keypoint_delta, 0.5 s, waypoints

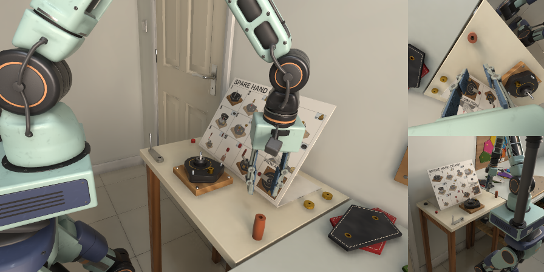R 159 330 489, 1 99 16, -100 0 6, 44. Base. Camera 416, 2 39 92, 100 -5 0

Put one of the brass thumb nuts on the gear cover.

R623532494468496543480496481 B499500500
